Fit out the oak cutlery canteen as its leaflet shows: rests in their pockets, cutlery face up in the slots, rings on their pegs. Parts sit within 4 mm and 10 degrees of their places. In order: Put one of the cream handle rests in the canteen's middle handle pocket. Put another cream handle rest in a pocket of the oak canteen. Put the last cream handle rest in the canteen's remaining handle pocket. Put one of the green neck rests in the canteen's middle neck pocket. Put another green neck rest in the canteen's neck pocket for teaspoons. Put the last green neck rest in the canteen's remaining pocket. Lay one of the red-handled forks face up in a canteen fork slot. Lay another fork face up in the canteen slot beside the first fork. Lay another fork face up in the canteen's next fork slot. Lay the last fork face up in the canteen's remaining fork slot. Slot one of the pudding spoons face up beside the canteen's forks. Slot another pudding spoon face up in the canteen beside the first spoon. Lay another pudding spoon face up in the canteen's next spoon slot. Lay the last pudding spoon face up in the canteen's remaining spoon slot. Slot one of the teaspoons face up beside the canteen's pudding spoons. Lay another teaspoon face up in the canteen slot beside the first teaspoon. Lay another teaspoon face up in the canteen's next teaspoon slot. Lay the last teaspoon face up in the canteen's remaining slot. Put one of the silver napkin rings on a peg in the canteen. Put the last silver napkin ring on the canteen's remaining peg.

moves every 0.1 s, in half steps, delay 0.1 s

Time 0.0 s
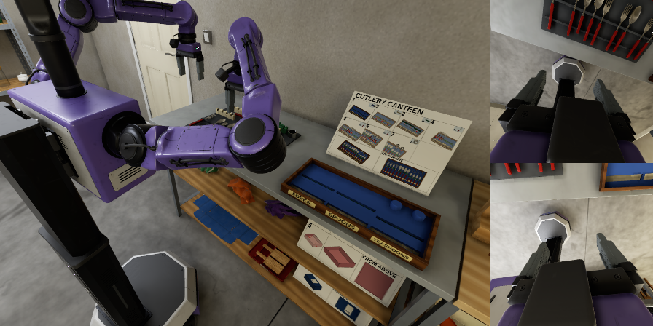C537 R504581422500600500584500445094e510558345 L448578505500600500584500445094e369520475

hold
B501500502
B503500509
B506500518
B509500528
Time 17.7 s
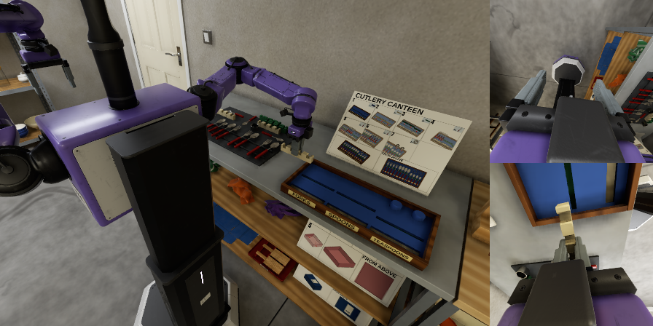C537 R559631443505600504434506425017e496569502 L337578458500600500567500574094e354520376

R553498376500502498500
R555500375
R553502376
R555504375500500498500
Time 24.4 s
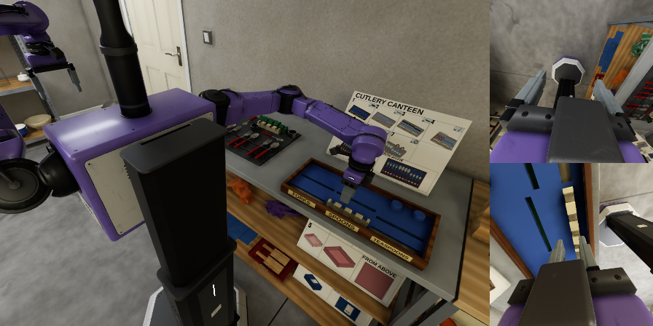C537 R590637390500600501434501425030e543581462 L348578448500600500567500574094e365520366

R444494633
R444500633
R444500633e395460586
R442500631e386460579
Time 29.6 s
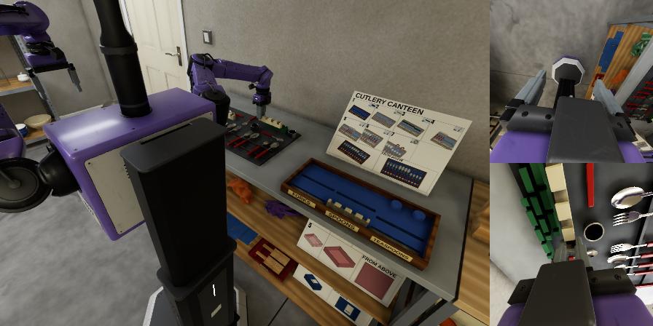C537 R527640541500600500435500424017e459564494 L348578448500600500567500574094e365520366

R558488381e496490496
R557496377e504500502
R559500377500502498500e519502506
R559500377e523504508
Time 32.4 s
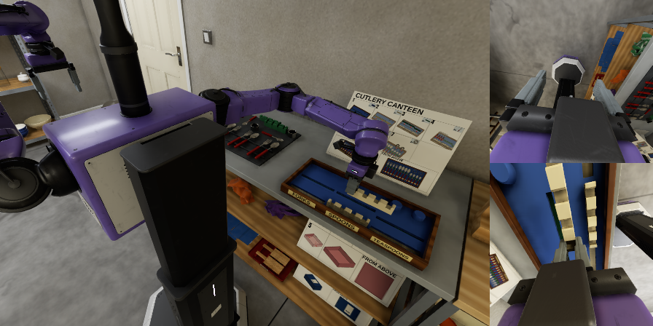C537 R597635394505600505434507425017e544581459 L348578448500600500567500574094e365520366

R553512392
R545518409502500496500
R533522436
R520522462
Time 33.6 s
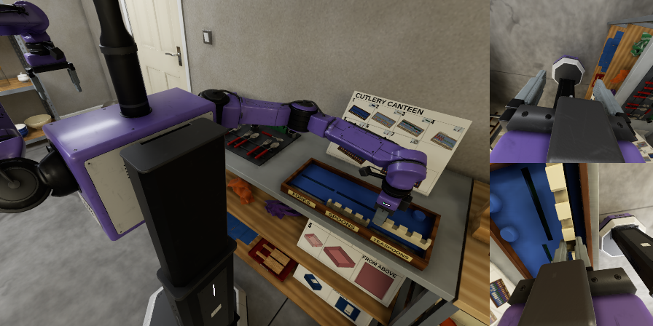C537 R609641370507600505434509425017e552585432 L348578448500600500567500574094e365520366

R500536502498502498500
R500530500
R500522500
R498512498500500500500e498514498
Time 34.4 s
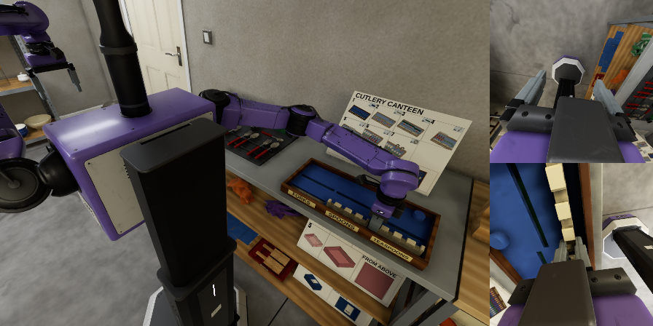C537 R609648370508600505434509425017e551589432 L348578448500600500567500574094e365520366

R498506500495500509500
R500508500493500511500
R504508500493502511500
R502506500495502509500
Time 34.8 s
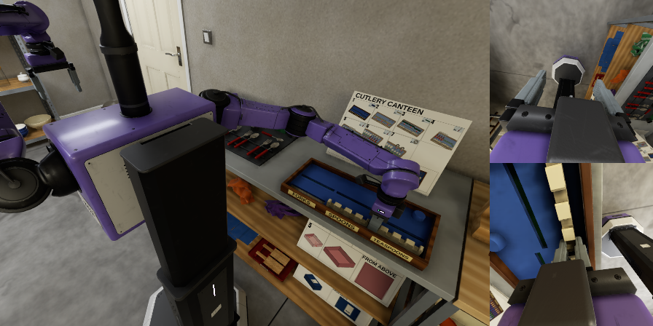C537 R609649370503600502434504425017e551589432 L348578448500600500567500574094e365520366

R502502500
hold
hold
R500502500502500500513
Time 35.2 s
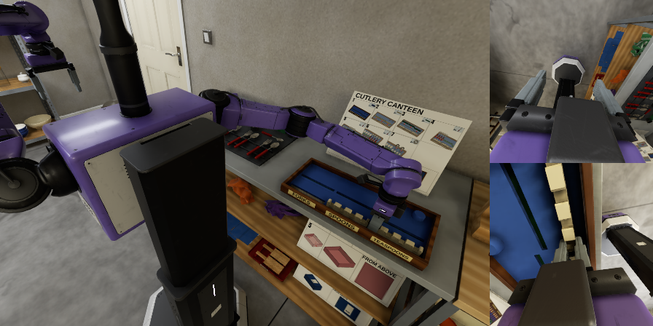C537 R609650370500600500434500425017e551589431 L348578448500600500567500574094e365520366

hold
hold
hold
R500498500
R500492500
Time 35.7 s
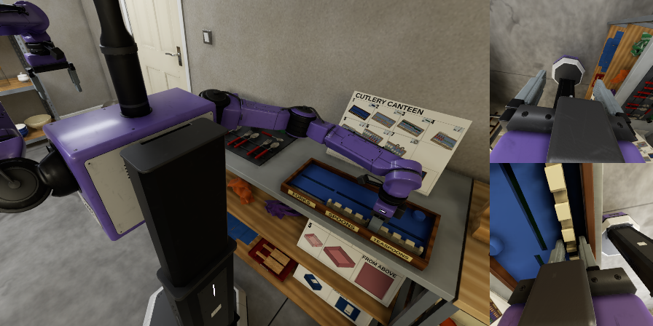C537 R609650370500600501434501425030e551589431 L348578448500600500567500574094e365520366

R500486500
R500476500
R500462502
R495438509
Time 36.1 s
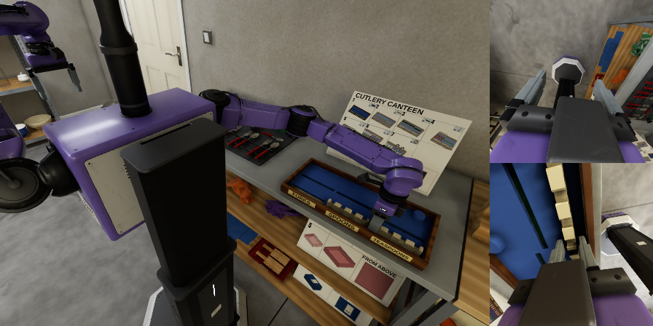C537 R609648370500600501434501425030e551588431 L348578448500600500567500574094e365520366

R486416522e500470534
R467412550e492472571
R448424578
R432452602
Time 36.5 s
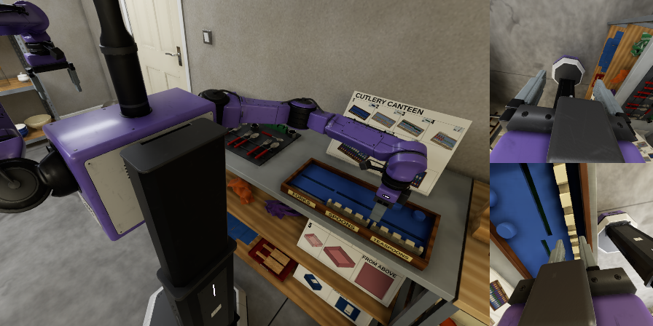C537 R607636374501600501434501425030e551584437 L348578448500600500567500574094e365520366

R424476615
R420492619
R420498619
R420500619
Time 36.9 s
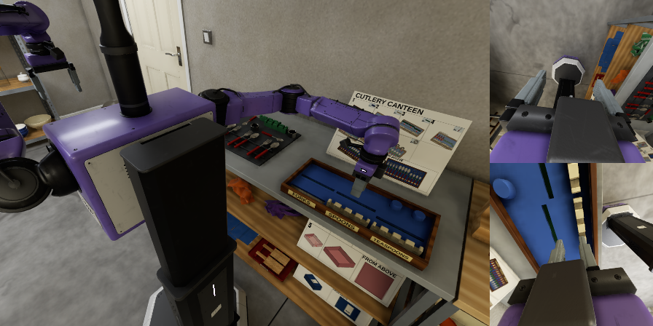C537 R595629392502600500434501425030e544580459 L348578448500600500567500574094e365520366

R418502619
R418502619
R418502619e391466592
R420500619500498502500
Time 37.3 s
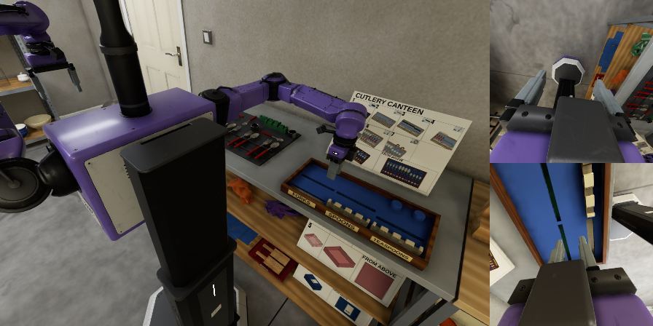C537 R583629410502600501434502425030e529576478 L348578448500600500567500574094e365520366

R420500619
R420498619
R420500619
R420500619e359480537
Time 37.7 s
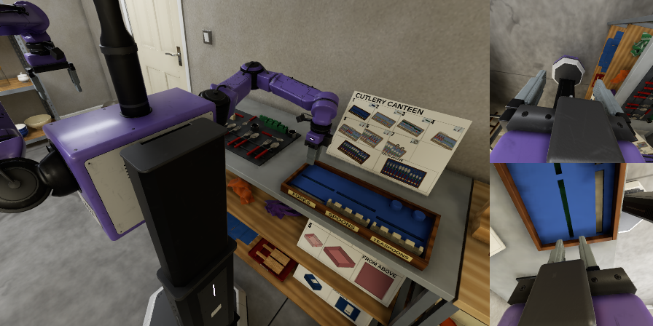C537 R568629433502600500434501425030e508570492 L348578448500600500567500574094e365520366

R420500619
R420500619500500502500
R420500621e359480497
R420500621e362482487
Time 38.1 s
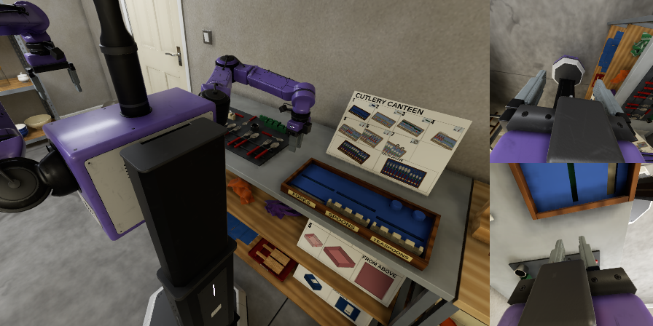C537 R555629453501600500434501425030e483566497 L348578448500600500567500574094e365520366

R420498619e371482476
R420498619e380484469
R420500619e395484463
R420500621e407486460
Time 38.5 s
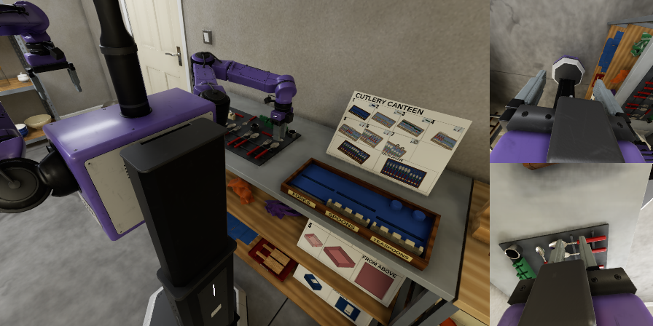C537 R541629474501600500434501425030e460563494 L348578448500600500567500574094e365520366

R420500621e421482458
R420498621e431484459
R422498619e444486464
R422498619e454492469
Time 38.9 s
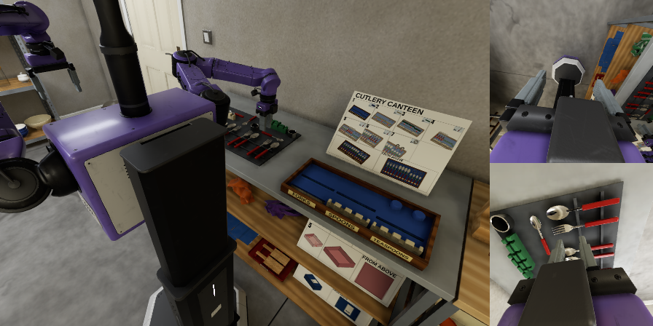C537 R529629492501600500434500425030e444561487 L348578448500600500567500574094e365520366

R422500619e467492475
R420500619500498502500e476494480
R420500621e485496488
R420500619e491498493
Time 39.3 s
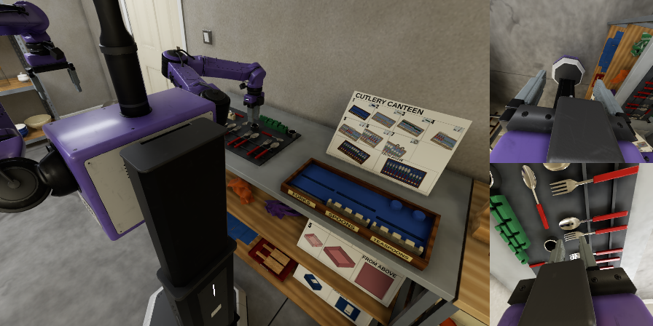C537 R514629515501600500434500425030e438560483 L348578448500600500567500574094e365520366

R422498619
R422500619e507502505
R422500619e513506511
R422502619e520514518
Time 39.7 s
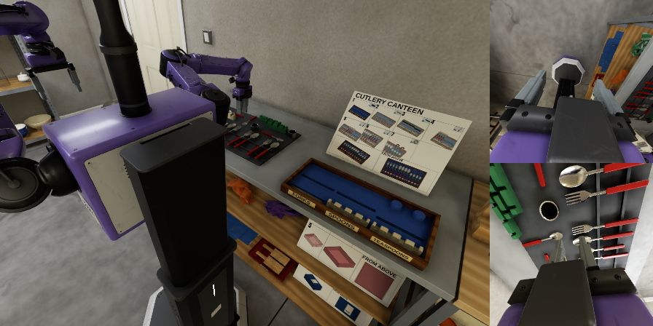C537 R500629535500600499435500424030e437559482 L348578448500600500567500574094e365520366

R422506619e531516525
R424518617e540526532
R428532612e548536535
R442550595e548546533
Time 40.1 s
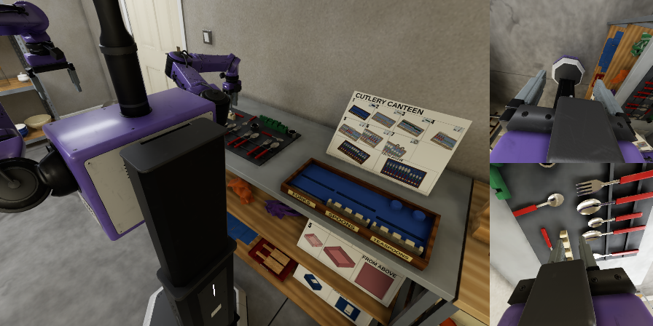C537 R487630555500600499435499424030e442562486 L348578448500600500567500574094e365520366

R457560571e543550530
R476558543
R488546521
R497526508
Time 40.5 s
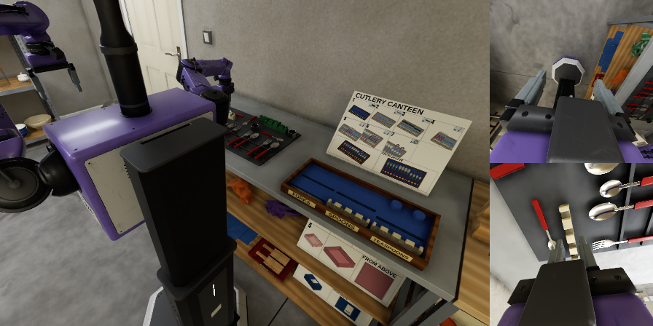C537 R478639569500600499435499424030e450570492 L348578448500600500567500574094e365520366

hold
hold
hold
R502508500
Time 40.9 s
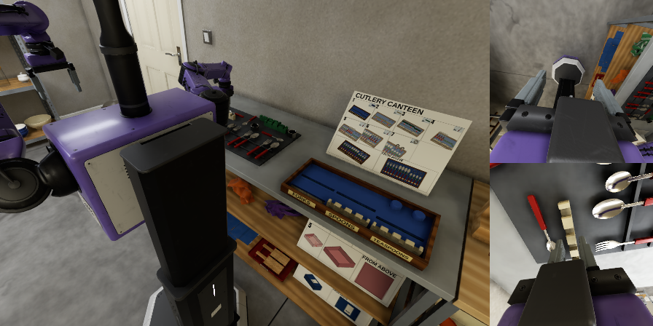C537 R477643570500600500435500424030e451572492 L348578448500600500567500574094e365520366

R502518498
R502528498
R500532498
R500528500
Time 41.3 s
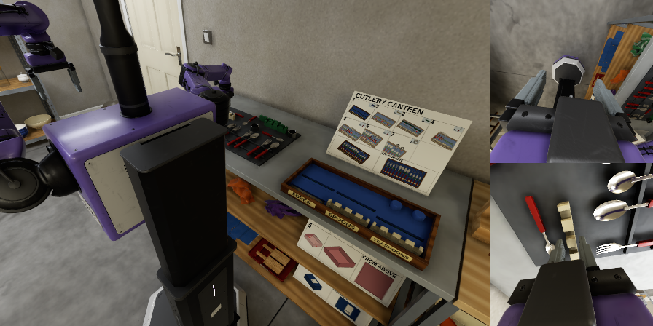C537 R477646570500600500435500424030e451573492 L348578448500600500567500574094e365520366

R500522500
R500512500
hold
hold
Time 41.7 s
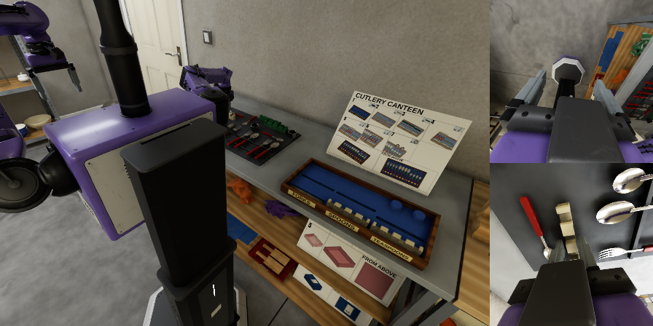C537 R477650570500600500435500424030e451576493 L348578448500600500567500574094e365520366

hold
R500500500500500500470
hold
hold
hold
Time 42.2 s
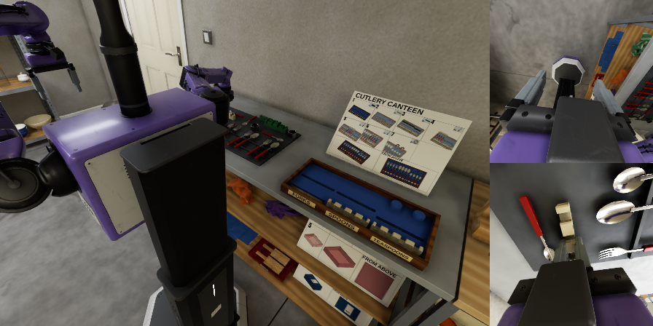C537 R477650570500600500435500424017e451576493 L348578448500600500567500574094e365520366

R500494500
R500484500
R500468500
R500450498e491480495
R509438487e483468488
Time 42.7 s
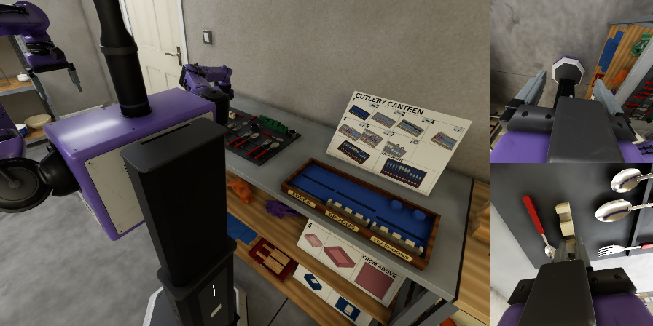C537 R477647570500600500435500424017e451574493 L348578448500600500567500574094e365520366

R525430469502500498500
R548442445
R570460420e459462472
R584480402e463478476
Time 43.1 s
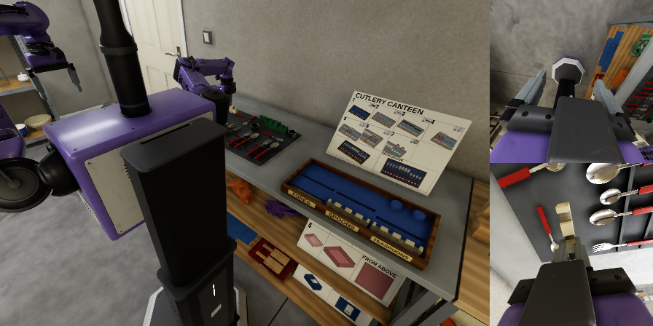C537 R482636565500600501435501424017e447568490 L348578448500600500567500574094e365520366

R591492396500500498500
R593498393
R595502393e489492491
R595500391e496498496
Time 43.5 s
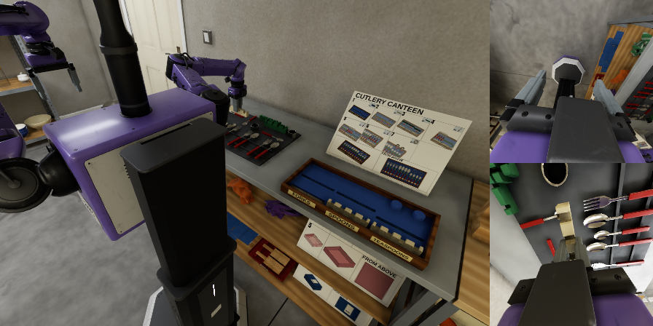C537 R498634547501600502435502424017e441564486 L348578448500600500567500574094e365520366

R595500391498500496500e502502502
R591500392e507504505
R591500390500502496500e515504510
R586502386e522504514
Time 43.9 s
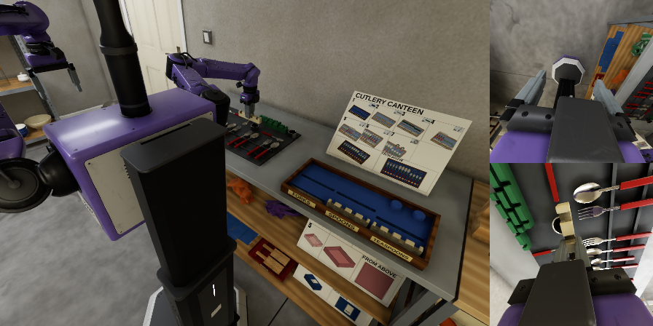C537 R512634531502600502435503424017e441563486 L348578448500600500567500574094e365520366

R584500384e528504517
R580500383500500498500e530508519
R578500381e539508522
R574500379500500498500e543506524
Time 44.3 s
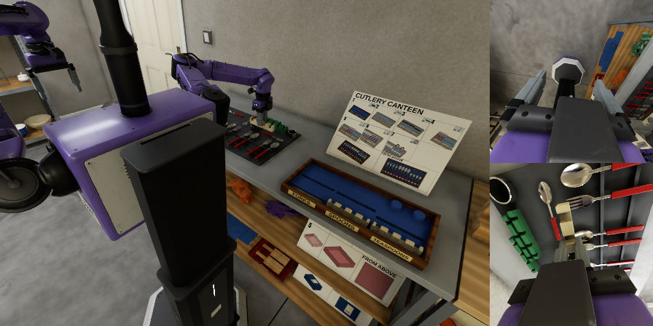C537 R528634509503600503434504425017e445564488 L348578448500600500567500574094e365520366

R569500378500500498500e549508525
R565500376e557510526
R561500373500500498500e567516527
R557500371e575514526
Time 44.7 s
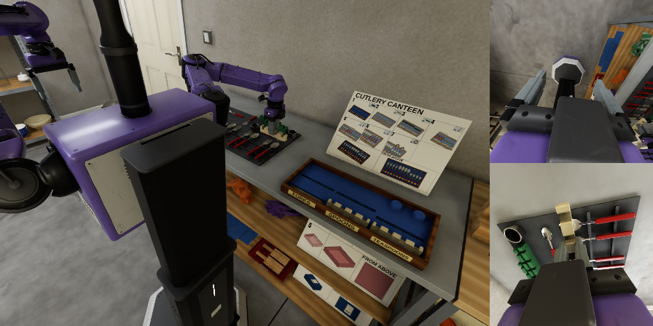C537 R540634488504600503434505425017e454565493 L348578448500600500567500574094e365520366

R552500370502502498500e587512523
R548500370e595512520
R544498367e600516517
R542498367500500498500e612522510
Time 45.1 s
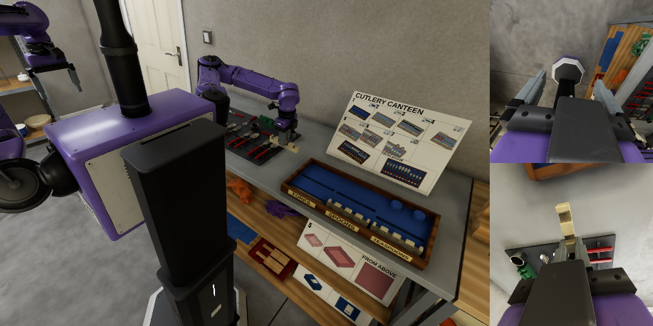C537 R548634468505600504434506425017e468567497 L348578448500600500567500574094e365520366

R538500365
R538500365500500496500
R536500363
R536502363
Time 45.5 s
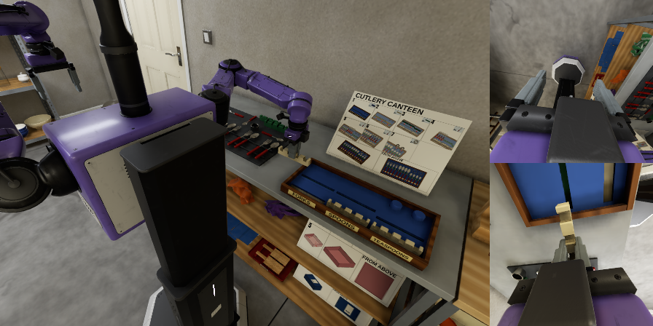C537 R556634442506600505434508425017e489570497 L348578448500600500567500574094e365520366

R536504365500500498500
R535510374
R530516386
R523520413500502498500
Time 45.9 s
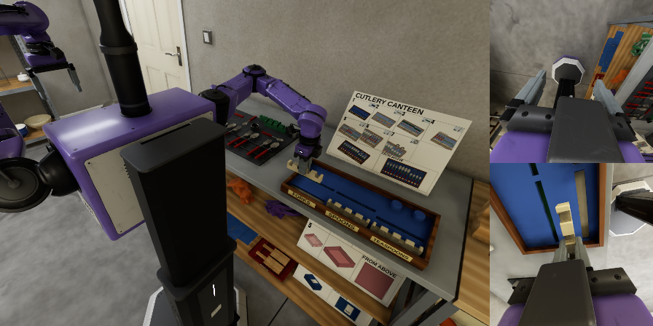C537 R561635422507600505434508425017e513573490 L348578448500600500567500574094e365520366

R516524444
R507520471
R503512490
hold
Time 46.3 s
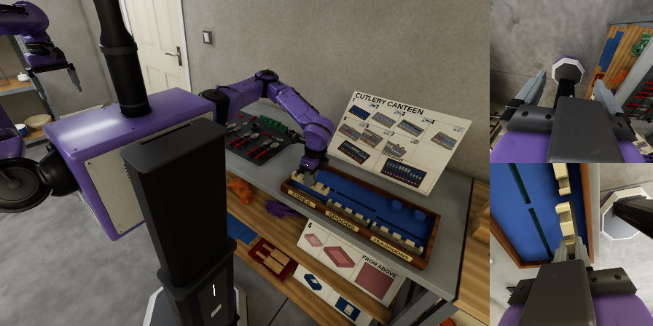C537 R564639410508600505434509425017e525575483 L348578448500600500567500574094e365520366

hold
R500500500
hold
R500508500
R498522500502498500500
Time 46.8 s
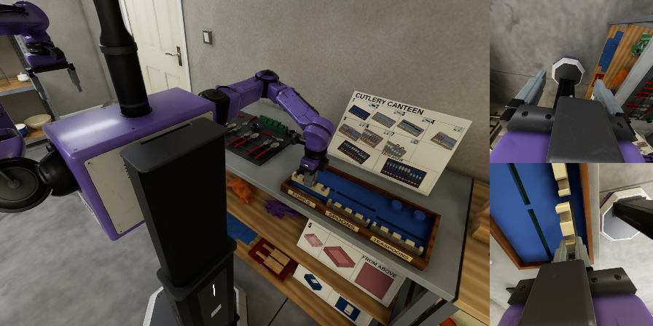C537 R564639409508600505434509426017e525575482 L348578448500600500567500574094e365520366

R498534500
R498538500
R500534500
R500526498
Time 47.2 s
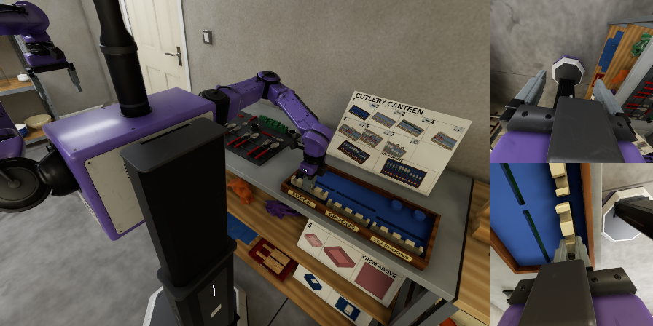C537 R564645410508600506435510425017e526576482 L348578448500600500567500574094e365520366

R498516498
R496508498
hold
R494502501
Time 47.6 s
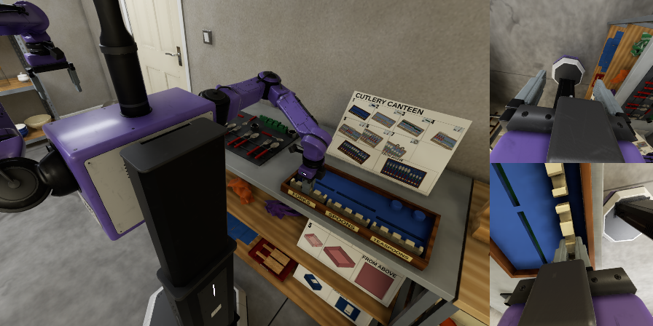C537 R564648409508600506434510425017e526576481 L348578448500600500567500574094e365520366

R496504500498500502500
R498506500497500506500
R500510500495500511500
R502510500493500513500
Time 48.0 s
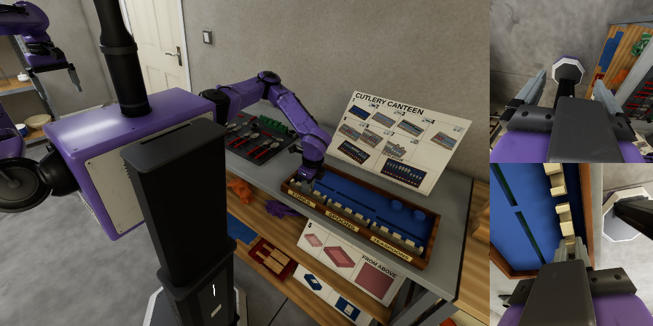C537 R564649409506600505434507425017e526576482 L348578448500600500567500574094e365520366

R502508500493500509500
R502504500
R502502500498500502500
hold
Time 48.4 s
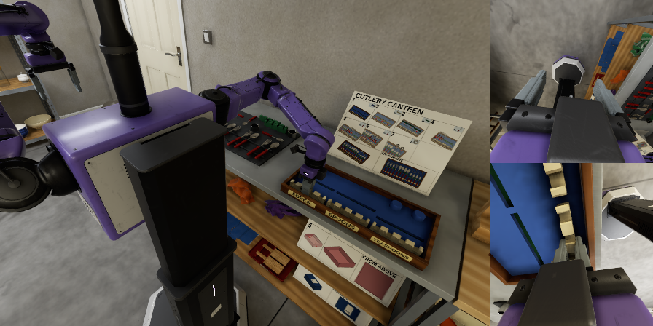C537 R564650409501600501434501425017e526576482 L348578448500600500567500574094e365520366

hold
hold
R502502500500500500510
R502502500500500500507
hold
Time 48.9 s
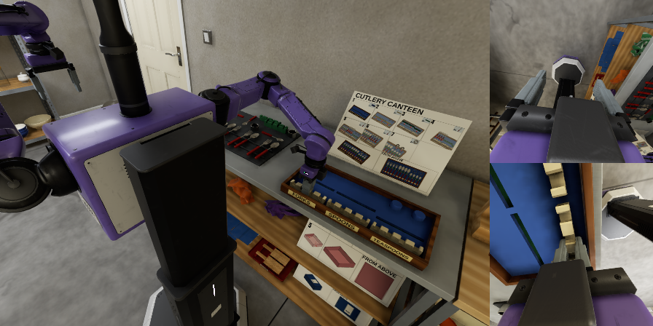C537 R564650409501600500434501425022e526576482 L348578448500600500567500574094e365520366

R500500500
R498496500
R498490500
R500480500
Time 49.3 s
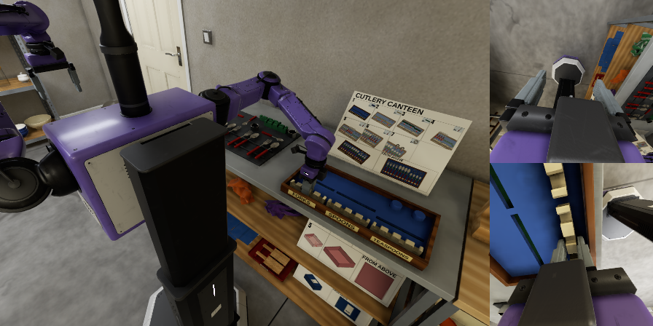C537 R564650410501600501434501425024e526576482 L348578448500600500567500574094e365520366

R500470500
R499450506
R496428515
R492414539
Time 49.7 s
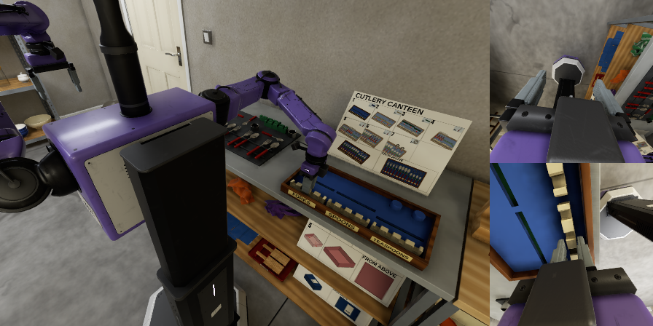C537 R564646410501600500434501425024e525576482 L348578448500600500567500574094e365520366

R485418570
R479438603
R473462624
R472484634e377488549
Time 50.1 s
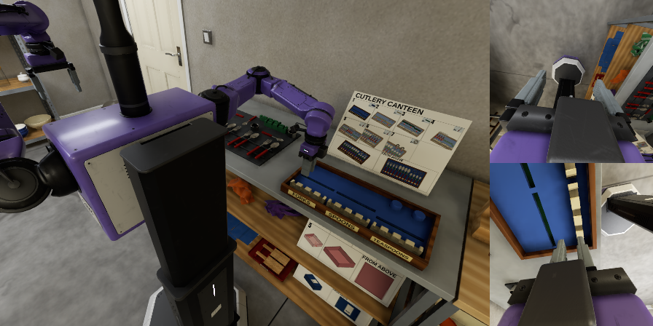C537 R562631420501600500434501425024e515573489 L348578448500600500567500574094e365520366

R473494638
R471500638
R471500638
R471500638e390484508
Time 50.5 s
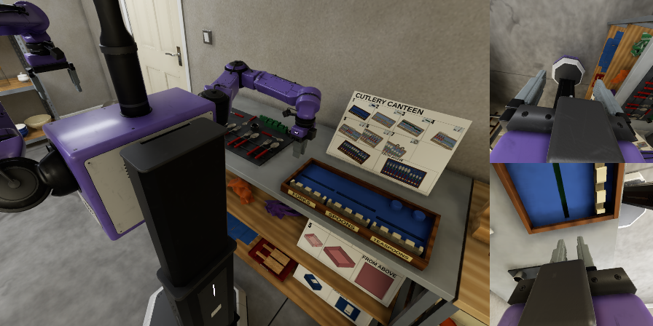C537 R558629443501600500434501425024e493571497 L348578448500600500567500574094e365520366

R473500638e401486501
R472500636e413488495
R472500636e423482490
R472500636e434484489
